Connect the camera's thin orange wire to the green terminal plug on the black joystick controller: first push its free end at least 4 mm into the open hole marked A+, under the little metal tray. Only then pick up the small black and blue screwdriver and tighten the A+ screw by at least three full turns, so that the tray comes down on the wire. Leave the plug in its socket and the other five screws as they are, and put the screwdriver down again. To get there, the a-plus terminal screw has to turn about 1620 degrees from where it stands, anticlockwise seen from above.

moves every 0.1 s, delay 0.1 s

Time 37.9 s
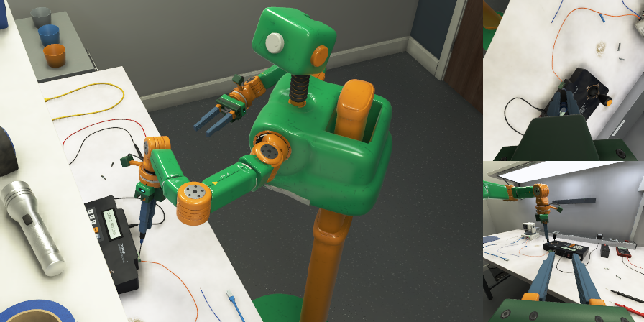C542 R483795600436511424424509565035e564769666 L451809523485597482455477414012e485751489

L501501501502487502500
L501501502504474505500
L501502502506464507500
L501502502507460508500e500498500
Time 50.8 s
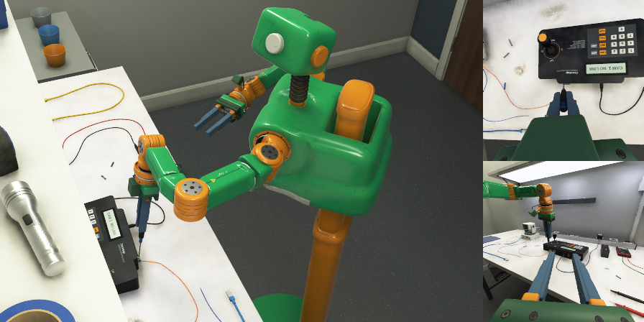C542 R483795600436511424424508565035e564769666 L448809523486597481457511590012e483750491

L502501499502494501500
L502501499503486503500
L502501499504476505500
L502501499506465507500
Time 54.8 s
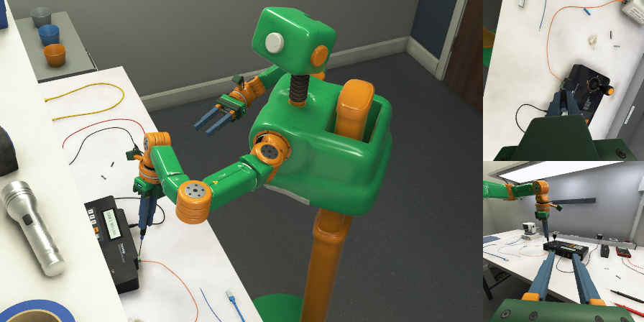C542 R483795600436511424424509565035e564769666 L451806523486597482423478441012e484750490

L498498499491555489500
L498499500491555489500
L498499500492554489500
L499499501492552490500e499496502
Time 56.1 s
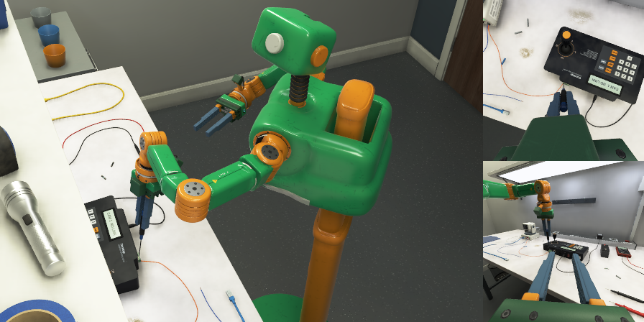C542 R483795600436511424424509565035e564769666 L449806523485597482426502568012e484749490

L499506498498513497500
L499506498499509498500
L500503500
L502502501500501500500
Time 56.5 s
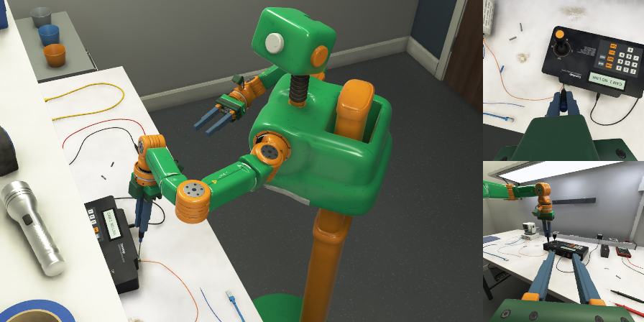C542 R483795600436511424424509565035e564769666 L449808523485597482435504576012e484750490

L503501501
L503501500
L503501498
L503501498501499500500
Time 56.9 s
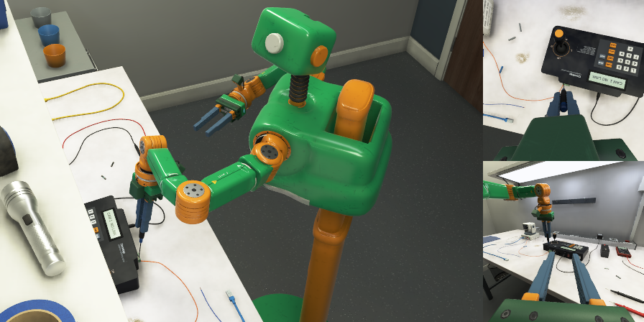C542 R483795600436511424424509565035e564769666 L449809522485597482435504576012e484750490

L502500499500498500500
L501500501500497499500
L500500501500497499500
L500500502500498500500
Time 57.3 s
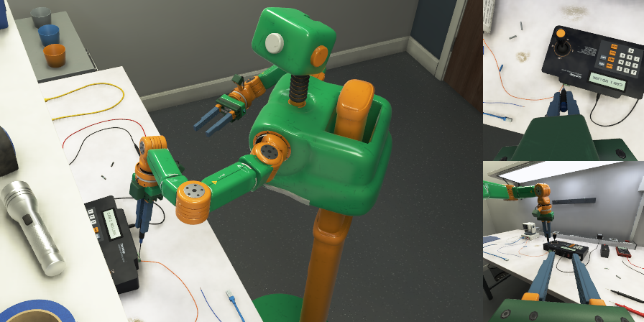C542 R483795600436511424424509565035e564769666 L449809523485597482433504574012e484750490

L500500502501498500500
L500501502501498501500
L501501501501498501500
L501501500502497501500
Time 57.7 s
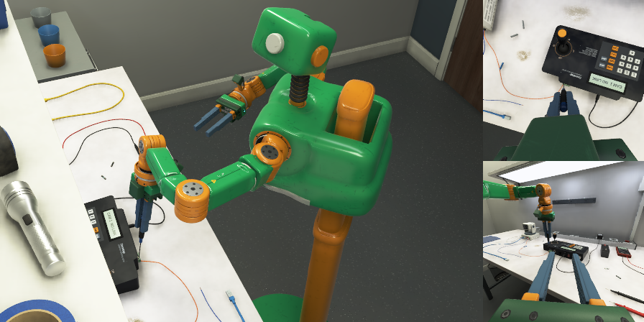C542 R483795600436511424424508565035e564769666 L449809523485597481431504572012e483750491

L502501499502494501500
L502501499503486503500
L503501499505476505500
L503501499506464507500
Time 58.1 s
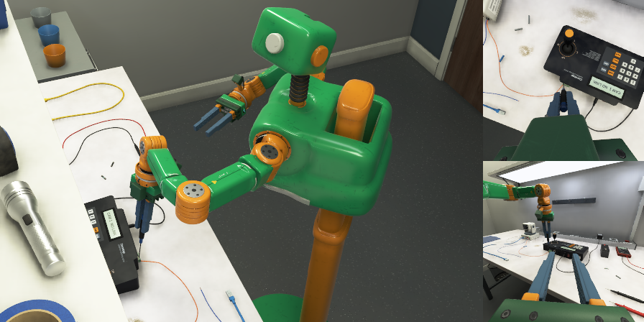C542 R483795600436511424424509565035e564769666 L449809522485597481417498556012e484750490

L503501500508455508500
L503501500509450509500
L504501500509449510500e501498500
L504502501509449510500
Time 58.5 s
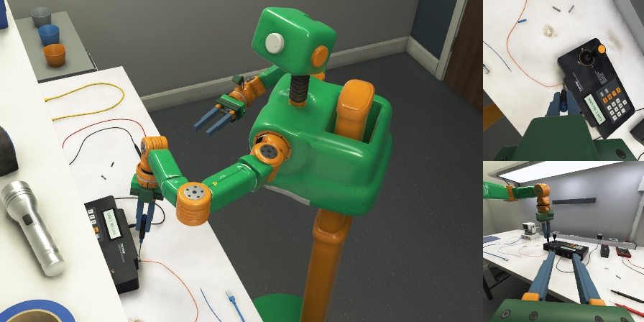C542 R483795600436511424424509565035e564769666 L450809522485597481402483489012e484751490

L504502501509449510500
L503502502509449510500
L503501502509449509500
L502501503509450509500
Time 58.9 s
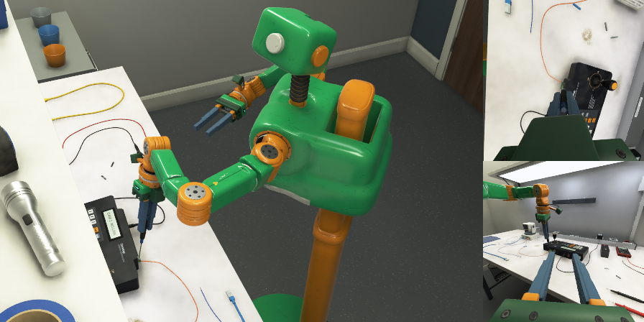C542 R483795600436511424424509565035e564769666 L451809523485597481440476424012e484751490

L502501503509450510500
L502501503509450510500
L502501503509450510500e499498502
L501501503508456509500
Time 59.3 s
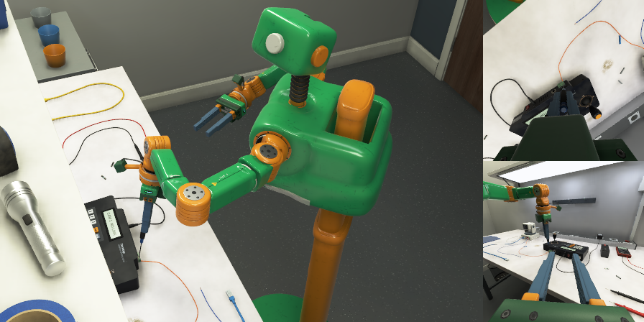C542 R483795600436511424424508565035e564769666 L451809524485597481511483402012e484751490

L501501503506464507500
L501498502504479503500
L501494501502496500500
L503492500498521496500
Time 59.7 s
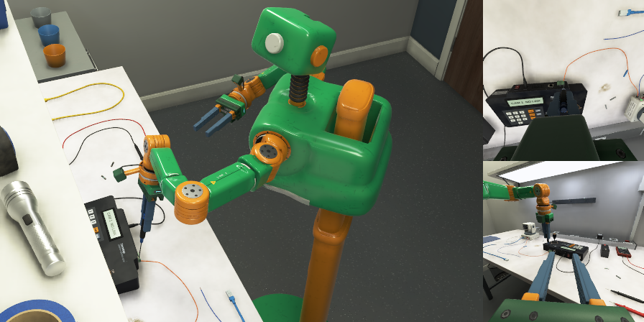C542 R482795600436511424424509565035e564769666 L451809524486597482543490410012e484751490

L504494499493542492500
L502496498491552490500
L500498498492554489500
L499499497492554489500
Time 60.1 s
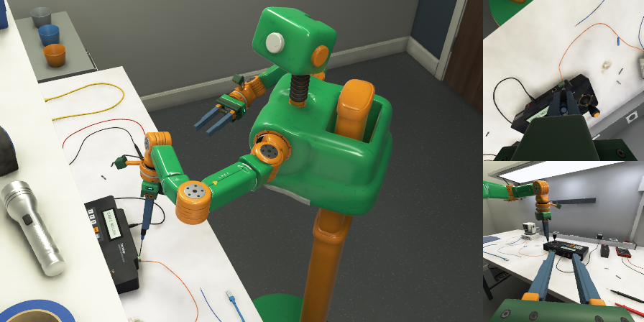C542 R483795600436511424424509565035e564769666 L452807524486597482474479406012e484751490

L499499497492554489500e501496500
L500499498491554490500
L500499499492555490500
L499499499492555489500
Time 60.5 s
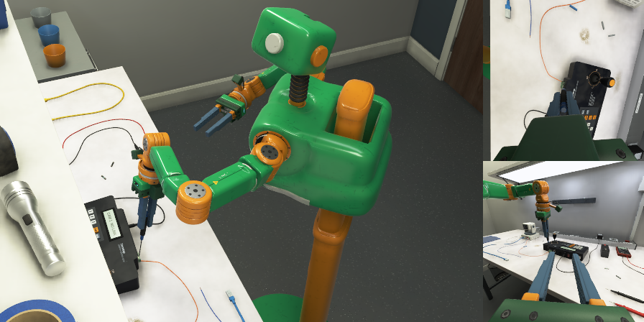C542 R483795600436511424424509565035e564769666 L451806523485597482412479458012e485750489

L498499499491554489500
L498499500491554489500
L498499501492551490500
L500499501495532494500
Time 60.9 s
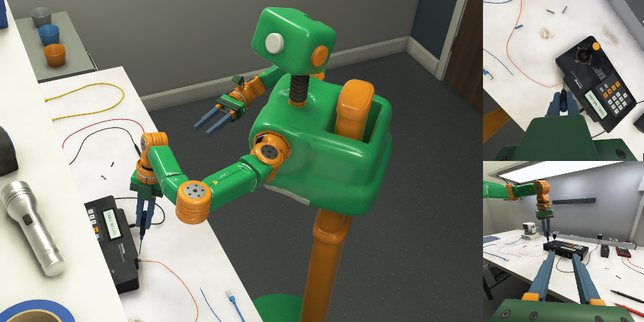C542 R483795600436511424424509565035e564769666 L450806523485597482407492535012e484750490

L501499500498512498500
hold
hold
L500500501497522495500
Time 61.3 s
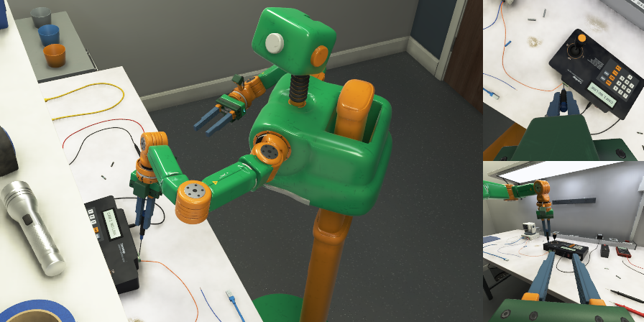C542 R483795600436511424424509565035e564769666 L450806523485597482411495545012e484750490

L499500501493544491500
L499499502492551490500e498495503
L500499502493547491500
L501499501496529494500
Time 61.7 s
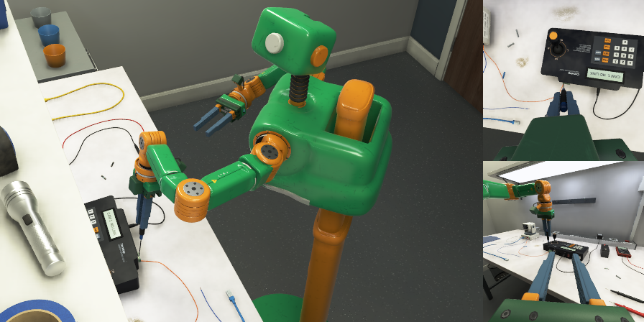C542 R483795600436511424424509565035e564769666 L449806524485597482458510590012e483749491

L501500500498511498500
hold
hold
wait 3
L500503499499504499500
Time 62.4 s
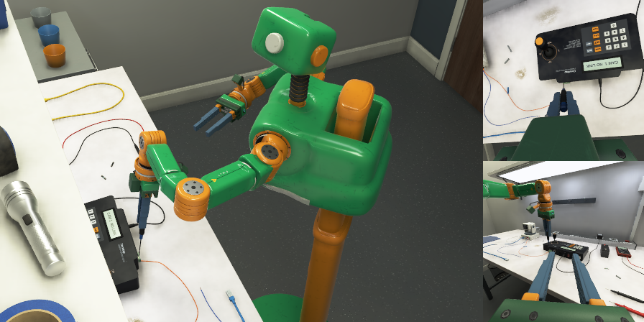C542 R483795600436511424424509565035e564769666 L449806524485597482467513594012e483749491

L499507498499508498500
L500506499499507499500
L501503500
L502502500
